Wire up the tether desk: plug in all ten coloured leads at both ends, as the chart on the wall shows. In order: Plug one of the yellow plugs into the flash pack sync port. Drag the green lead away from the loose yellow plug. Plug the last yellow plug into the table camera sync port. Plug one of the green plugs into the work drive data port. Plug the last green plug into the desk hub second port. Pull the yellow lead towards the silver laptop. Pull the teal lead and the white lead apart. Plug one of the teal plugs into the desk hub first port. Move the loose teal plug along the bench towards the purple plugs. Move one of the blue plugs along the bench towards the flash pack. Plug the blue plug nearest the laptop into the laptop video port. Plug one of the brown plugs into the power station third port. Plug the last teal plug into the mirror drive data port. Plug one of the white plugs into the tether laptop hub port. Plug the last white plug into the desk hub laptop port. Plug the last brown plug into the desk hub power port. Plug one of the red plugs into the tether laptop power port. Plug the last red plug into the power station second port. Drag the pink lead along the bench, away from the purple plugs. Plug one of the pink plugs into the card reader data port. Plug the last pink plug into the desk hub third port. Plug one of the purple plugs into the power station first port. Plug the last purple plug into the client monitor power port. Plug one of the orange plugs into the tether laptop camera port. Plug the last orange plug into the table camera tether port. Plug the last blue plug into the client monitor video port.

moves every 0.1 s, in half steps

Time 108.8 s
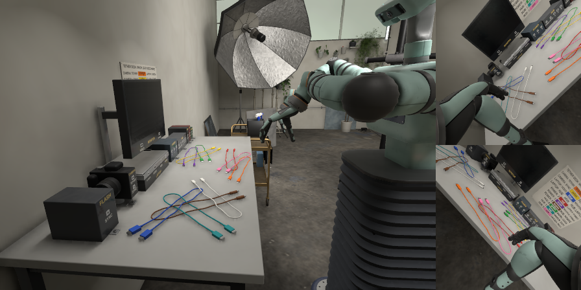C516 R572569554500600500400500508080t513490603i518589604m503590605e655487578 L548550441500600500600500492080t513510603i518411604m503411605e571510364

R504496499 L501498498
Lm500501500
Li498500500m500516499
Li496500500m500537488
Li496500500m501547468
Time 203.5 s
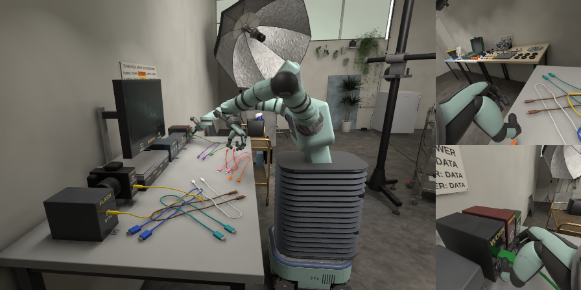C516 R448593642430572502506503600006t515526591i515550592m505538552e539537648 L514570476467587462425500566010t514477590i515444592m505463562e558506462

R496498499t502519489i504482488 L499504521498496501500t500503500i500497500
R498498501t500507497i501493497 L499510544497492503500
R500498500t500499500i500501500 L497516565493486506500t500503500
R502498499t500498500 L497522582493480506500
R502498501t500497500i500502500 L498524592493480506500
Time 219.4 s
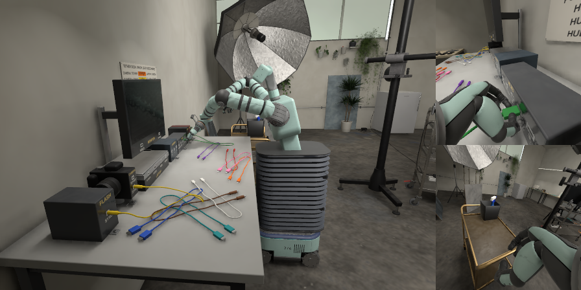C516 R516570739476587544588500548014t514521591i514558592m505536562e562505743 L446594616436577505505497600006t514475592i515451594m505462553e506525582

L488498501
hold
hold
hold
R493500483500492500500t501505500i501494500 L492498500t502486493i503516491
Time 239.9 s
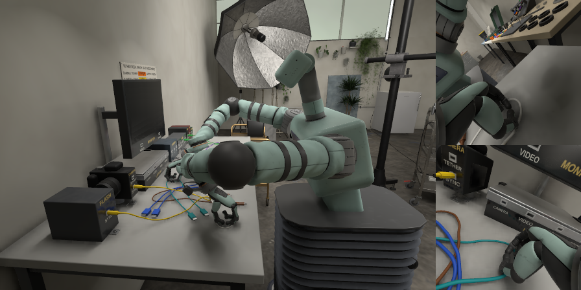C516 R449606482490594467404500528000t515534590i516546591m506536561e518533542 L503606404497599487402500519000t515468591i516453592m505464563e507539355

L509500458
L508498469
L505498482
hold
Li499499500
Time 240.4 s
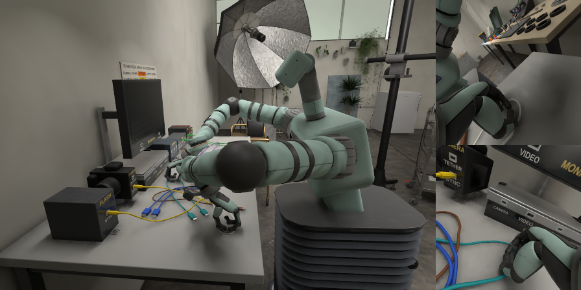C516 R449606482490594467404500528000t515534590i516546591m506536561e518533542 L504606398498599487402500519000t515468591i516453592m505464563e510537350

hold
hold
R503498503 L502500493
R504498507 L502500483
R504498514 L505500474
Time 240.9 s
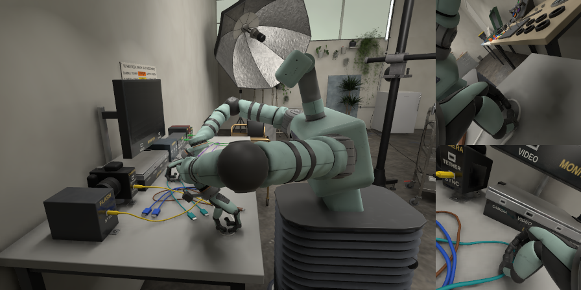C516 R449606483490594467404500528000t515534590i516546591m506536561e518533543 L504607395498599487402500519000t515468590i515453592m505464563e511537349

R503498518 L508500467
R503498520 L507500465
R505498519 L507500465
R505498519 L507500465
R503498518 L507500465
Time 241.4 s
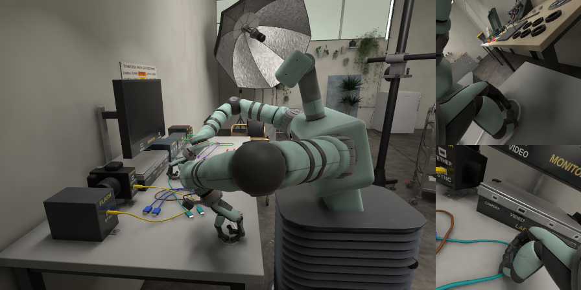C516 R450607488490594467404500528000t515534590i516546591m506536561e520532547 L505607386497599487402500519000t515468590i515453592m505464563e517535342

R503498518 L509500464
R503498520 L509500464
R503498520 L507500465
R503498518 L507500465
R504498514 L507500471t499500501
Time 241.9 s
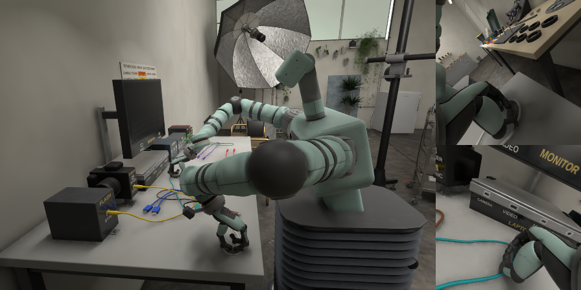C516 R450607493490594467404500528000t515534590i516546591m506536561e523532550 L507607377498599487402500519000t515468590i515453591m505464563e523534337

R503498510 L505500480
Lt500500501
Li499499501
hold
hold
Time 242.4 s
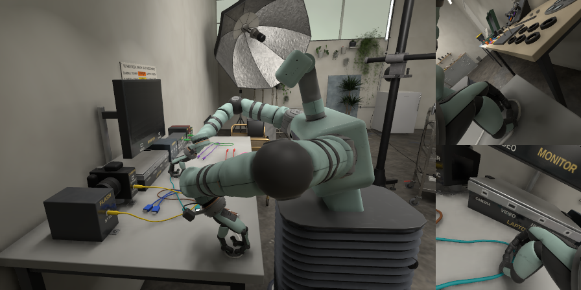C516 R450607494490594467404500528000t515534590i516546591m506536561e523532551 L507607375498599487402500519000t514467590i515453592m505464563e525533335

hold
Lt501501501
R503498503502500499500
R503498512
R503498520t500499500 Lt501502501
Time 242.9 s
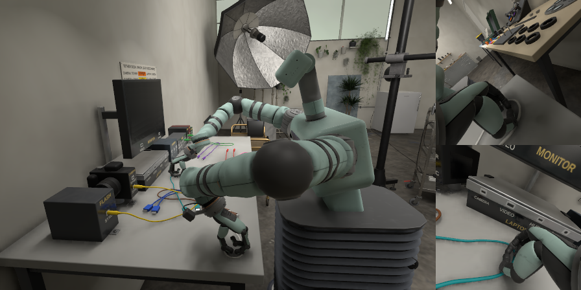C516 R450607496491594468404500528000t515534590i516546591m506536561e523532551 L507607375498599487402500519000t515467590i515453592m505464563e525533335

R503498528
R503498534
R503498534
R505498534e509496510
R503498534
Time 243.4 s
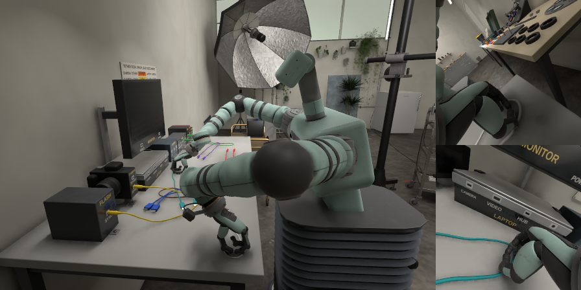C516 R451607505491594468404500528000t515533590i516545591m506536561e527531556 L507607375498599487402500519000t515468591i515453592m505464563e525533335

R504498530
R504498522
R501498512 Lt500502501
R502498506
hold
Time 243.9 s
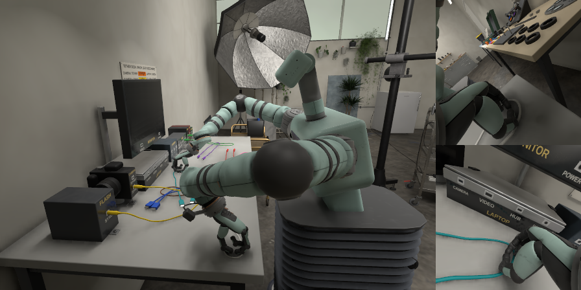C516 R451607509491594468404500528000t515533590i516545591m506536561e530531558 L507607375498599487402500519000t515468590i515453592m505464563e525533335

Lt499502501
hold
R501498504
R501496510
R503496520 L502500499
R503498528
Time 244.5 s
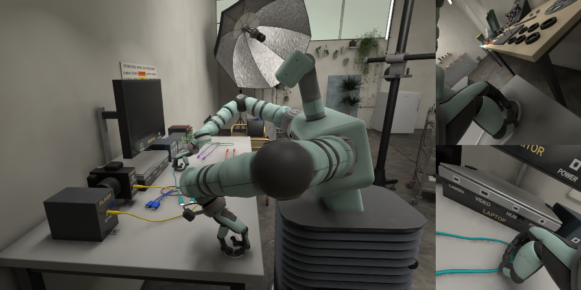C516 R451606512491594468404500528000t515533590i516545591m506536561e531531559 L507606375498599487402500519000t515468590i515453592m505464563e525533335

R504498532 Lt499501501
R505498534
R505498534
R503498534
R503498528
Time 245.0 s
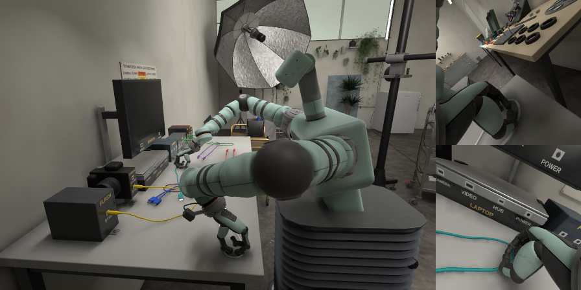C516 R452607521491594468404500528000t515533590i516545591m506536561e535531563 L507606375498599487402500519000t514468591i515453592m505464563e525533335

R504498522498500501500
R502498514 Lt500501500
hold
hold
hold
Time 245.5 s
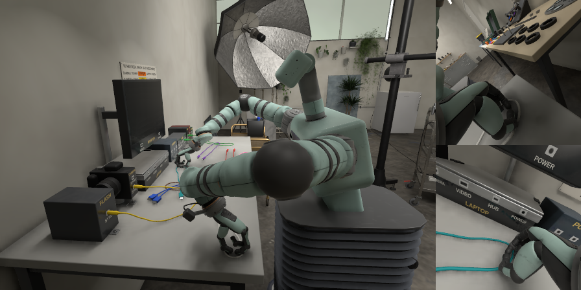C516 R452607524490594467404500528000t515533590i516545591m506536561e536531565 L507607375498599487402500519000t514469590i515453592m505464563e525533335

hold
hold
Lt501500500
R503498503
R505498509502500499500
R504498515 Lt500499501
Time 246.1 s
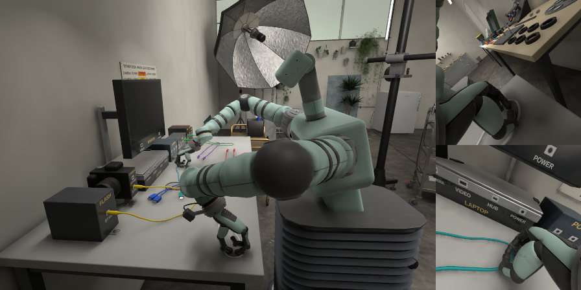C516 R452607525491594467404500528000t515533590i516545591m506536561e537531565 L507607375498599487402500519000t515469590i515453592m505464563e525533335

R504498522
R503498526
R503498528 Li500499500
R505498526
R505498526
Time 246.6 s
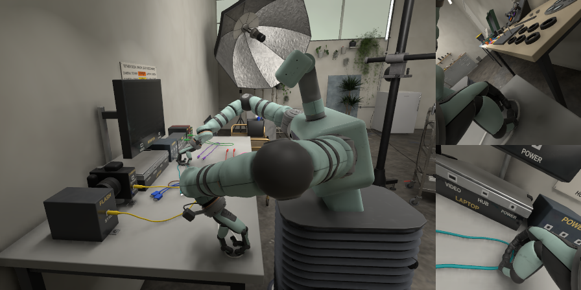C516 R453607532491594468404500528000t516533590i516545591m506536561e539530567 L507606375497599487402500519000t515468591i515453592m505464563e525533335

R503498528
R503498528
R504498524 Lt499500500
R503496518e499494498
R503496510
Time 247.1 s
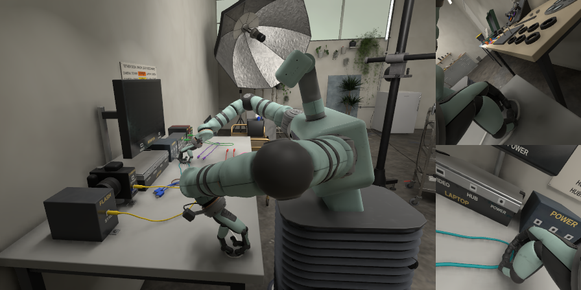C516 R453606538491594468404500528000t516533590i516545591m506536561e542530568 L507607375497599487402500519000t515467590i516453592m505464563e525533335

hold
R502498499 Lt500501500
hold
hold
R503498503
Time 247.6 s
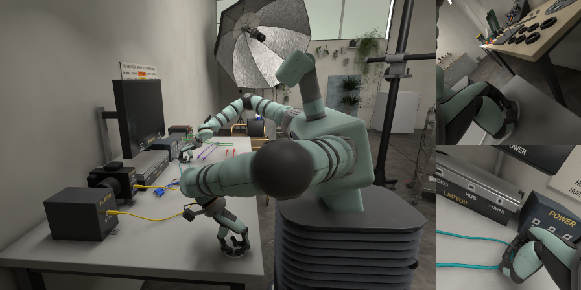C516 R453606539491594468404500528000t516533590i516545591m506536561e542530568 L507607375498599487402500519000t515468590i516453591m505464563e525533335

R503500510
R503500518499500502500
R504498524
R505498528
R503498528 Lt499501500
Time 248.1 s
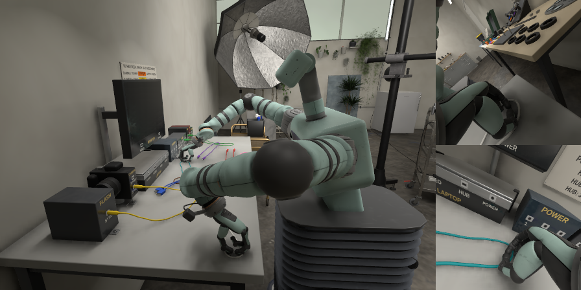C516 R454606544490594467404499528000t516533590i516545591m506536561e544530570 L507607375498599487402500519000t515468590i516453591m505464563e525533335

R503498528
R503498526 Li499500501
R503498526 Lt500501500
R505498526
R504500522 Li499499501
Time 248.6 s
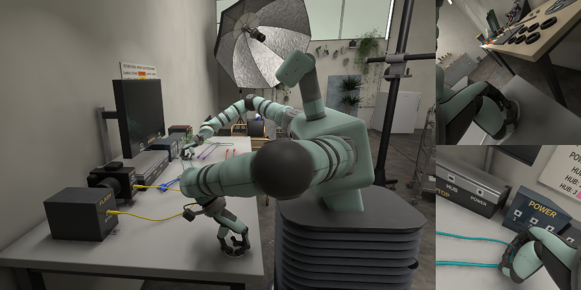C516 R454606552490594467404499528000t516533590i516545591m506536561e546532572 L507607375498599487402500519000t514469590i515453592m505464563e525533335

R504500514 Lt500500501
hold
R502498501
R502498501 Lt500499500
hold
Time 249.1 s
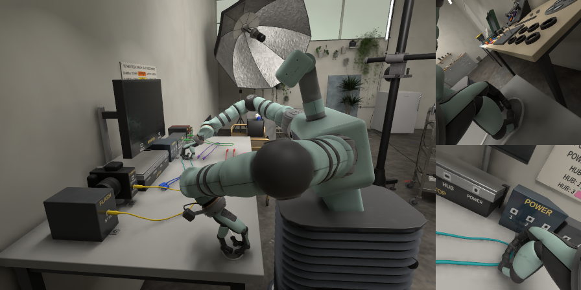C516 R454606553490594467404499528000t516533590i516545591m506536561e547532572 L507606375498599487402500519000t514468590i515453592m505464563e525533335

hold
Lt501500500
hold
hold
R503500503499500498500
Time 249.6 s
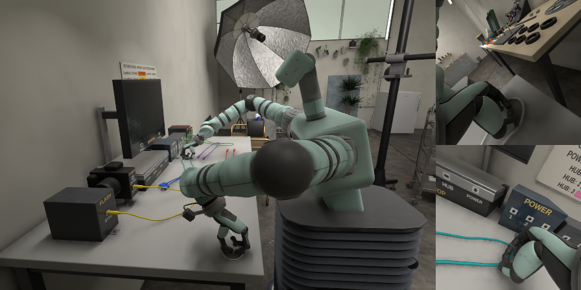C516 R454606554490594467404499528000t516533590i516545591m506536561e547532572 L507607375498599487402500519000t515468590i515453592m505464563e525533335

R503500510
R503498518499500498500
R505500526
R505500528 Lt499500500
R505498528
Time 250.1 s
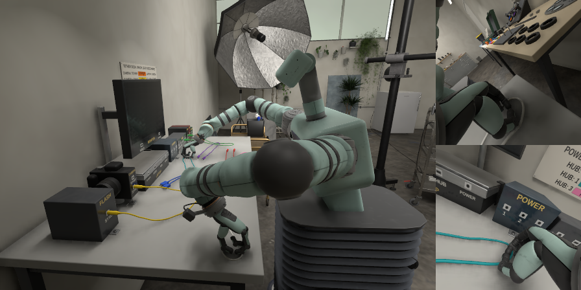C516 R455607559491594467404501528000t516533590i516545591m506536561e548534574 L507607375498599487402500519000t515468590i515453592m505464563e525533335

R505500528 Li499498500
R505500528
R505498526
R503500528
R504500524 Li499499501
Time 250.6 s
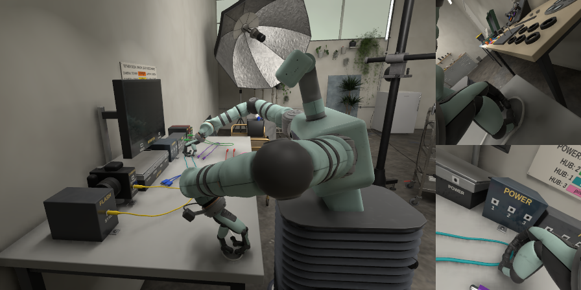C516 R456607566491594467404501527000t516533590i516545591m506536561e550537575 L507607375498599487402500519000t514468590i515453591m505464563e525533335

R505498517
R503500510
Lt500501501
hold
hold
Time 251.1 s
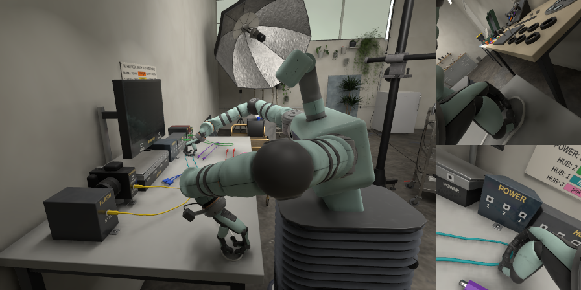C516 R456607569491594467404501527000t516533590i516545591m506536561e551538576 L507607375498599487402500519000t514468590i515453592m505464563e525533335

hold
hold
Li499499501
hold
Lt501501500
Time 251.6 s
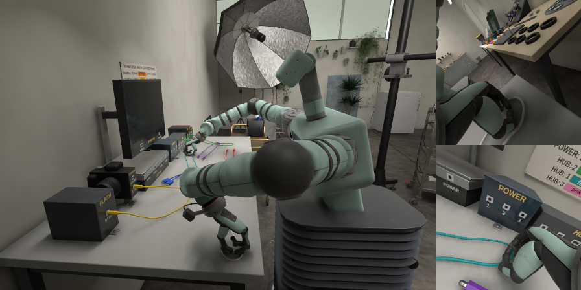C516 R456607569491594467404501528000t516533590i516545591m506536561e551538576 L507607375498599487402500519000t514468590i515453592m505464563e525533335

hold
hold
hold
hold
Lt499500500
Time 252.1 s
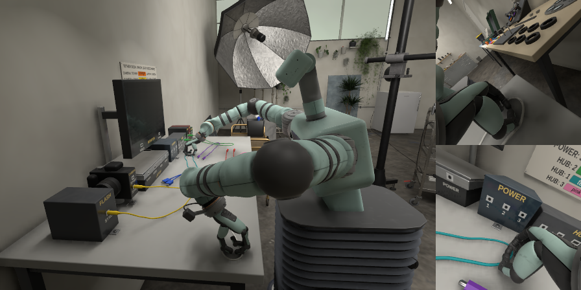C516 R456607569491594467404501528000t516533590i516545591m506536561e551538576 L507607375498599487402500519000t515469590i515453592m505464563e525533335

R501498498
R503494489 L501498510498502501500
R504488478501500502500 L497492521
R503462481 L499464519
R504432491t499499500i499501500m500500501e507466496 L500432508e501490504
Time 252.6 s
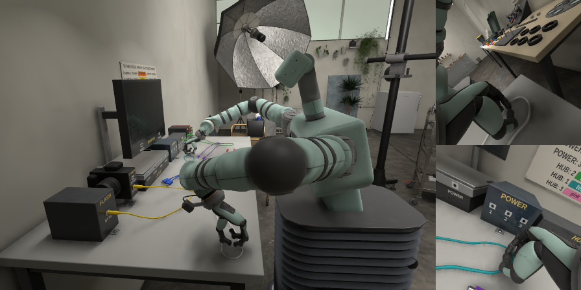C516 R456601566490594467404500528000t515533590i516546591m506536561e552535576 L506601378497599486402500520000t514468590i515452593m505464563e523532337

R505426495e507470496 L502428501i500501499e513470501
R503438495i500501500 L506440498e511462503
R501466498 L502464499e503484503
R500486500 L498486501
hold
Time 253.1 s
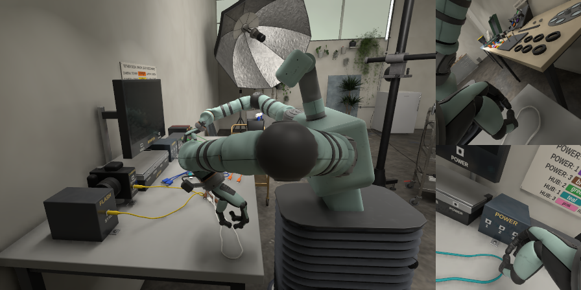C516 R456591566490594467404500528000t514532590i516547591m506536562e555529576 L507591378497599486402500520000t514468590i515453592m505464563e526527336

hold
hold
hold
R503496497
R501496496
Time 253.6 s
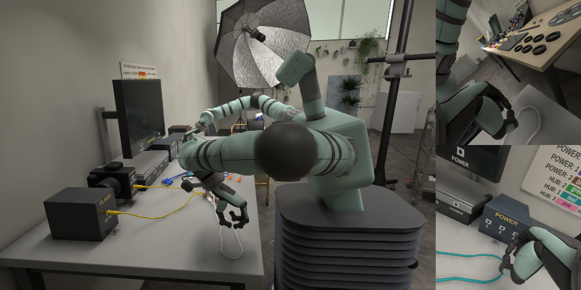C516 R456591566490594467404500528000t514532590i516547591m506536562e555529576 L507591378497599486402500520000t514468590i515453592m505464563e526527336

hold
hold
hold
R506486484t500495500i499505500
R509476464t500489500i499511500
R512478437498494501500t500488501i499511500
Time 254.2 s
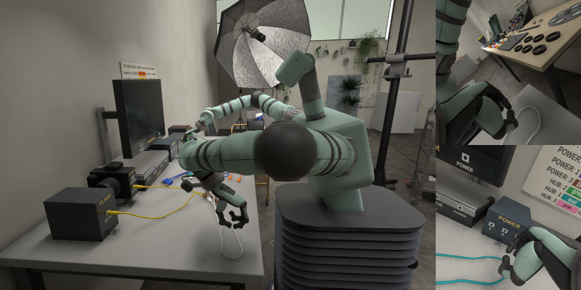C516 R457588562490594467404500528003t514528590i515551591m506536562e555528575 L507591379497599486402500520000t514468590i515453592m505464563e526527336

R516486413496488501500i499507500
R516490405496484501500t500497500
R517490402494482500500
R517490402492480500500
R517492400492480500500e475490484
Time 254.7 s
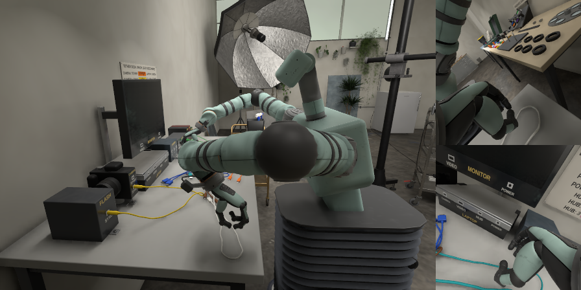C516 R460586536495592462401500513014t514520590i514558591m506536562e554526574 L507591378497599486402500520000t514468590i515453592m505464563e526527336

R517494402494482500500
R515496403494482500500
R514512407492482500500
R514528415492482500500
R511534441496488499500
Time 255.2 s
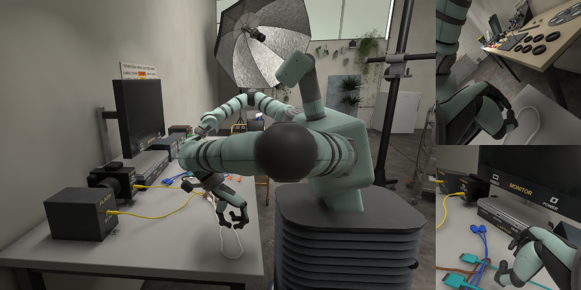C516 R464589510502590456400500495014t514520590i514558591m506536562e545525569 L507591378497599486402500520000t514468590i515453592m505464563e526527336

R506534467
R504524482
R504512493
R503504497
hold
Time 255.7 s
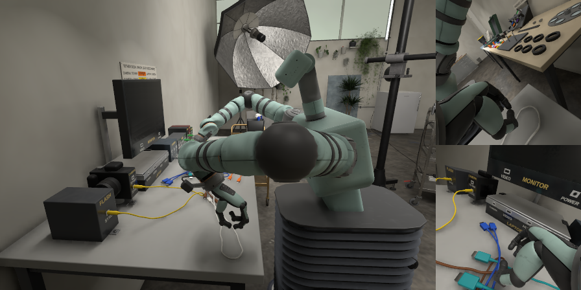C516 R464595505503589455400501494014t514520590i514558591m506536562e541527567 L507591378497599486402500520000t514468590i515453592m505464563e526527336

R502498499
hold
hold
R503476495 L496482493
R505458486498500501500e503482495 L488466485498502501500
R504462453496498501500e484480479 L477462475492510502500
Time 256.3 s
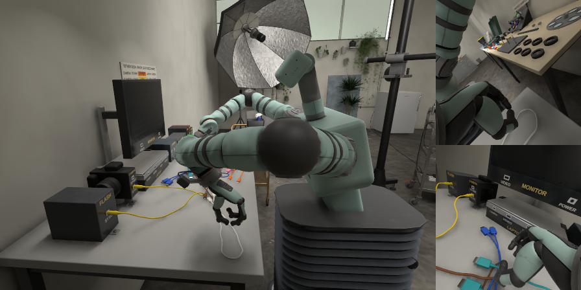C516 R465590502503589454400500494014t514520590i514558591m506536562e542525567 L504586376497599485402500521000t514468590i515453592m505464563e527525336

R503472420494496500500 L471464469486518504500
R502484406492496500500 L469470469485522504500
R501490402492496500500 L471472470483524507500
R503492402490496501500 L476472471481526507500
R505492403490496501500 L476472473481526507500
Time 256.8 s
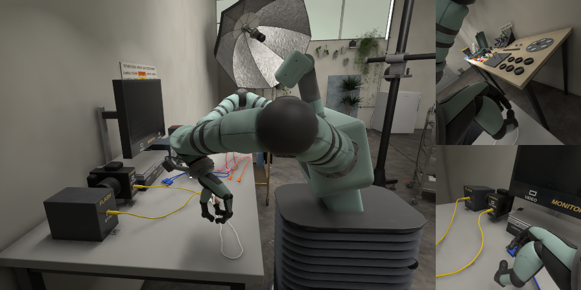C516 R464586475505585448401500490014t514520590i514558591m506536562e531524556 L495579367487595472409500542000t514468590i515453592m505464563e527518340

R503494404489494499500 L476472473482526509500
R503494404489494499500 L476472473482526511500
R503492404490496501500e460512443 L474474474482526511500
R501492404490496501500 L476474473484526510500
R501494404490496501500 L482478478488520509500
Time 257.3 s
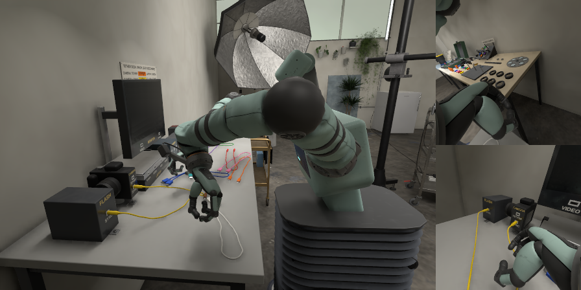C516 R464585448509580441401500485014t514520590i514558591m506536562e519527541 L487572359470588464422499563000t514468590i515453592m505464563e530511342

R503494404489496499500 L488484485491512506500
R502494406489496499500 L494490491495506503500
R501494411490496501500 L499494498
R502494429492498502500
R503494451494498502500
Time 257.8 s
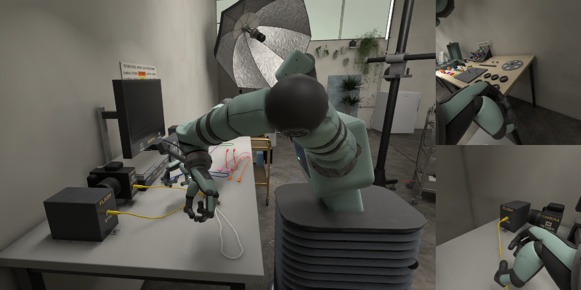C516 R464584424512575435402500481014t514520590i514558591m506536562e511533524 L486571357467587463425500566000t514468590i515453592m505464563e531510342

R502496477
hold
hold
R503496503
hold
